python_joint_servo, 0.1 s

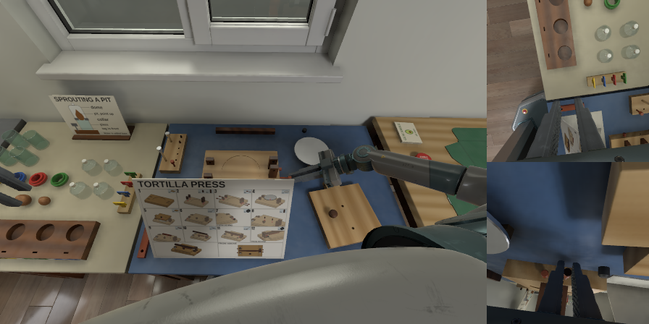R joints 11 65 -48 97 -54 38 -94, 451 -301 20, 22 79 -58, -96 27 0, 13. L joints 95 78 -83 134 99 -98 132, 404 389 348, 0 0 -100, 96 -26 0, 23. Torso joints 768. Base. Head -14 57. Camera 121 -17 740, 53 -13 -84, -25 -97 0
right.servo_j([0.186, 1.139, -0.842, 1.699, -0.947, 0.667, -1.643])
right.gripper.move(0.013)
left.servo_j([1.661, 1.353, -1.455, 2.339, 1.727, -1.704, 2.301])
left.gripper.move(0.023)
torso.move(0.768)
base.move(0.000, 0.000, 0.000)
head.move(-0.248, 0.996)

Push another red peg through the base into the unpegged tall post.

right.servo_j([0.194, 1.134, -0.851, 1.708, -0.962, 0.657, -1.624])
right.gripper.move(0.000)
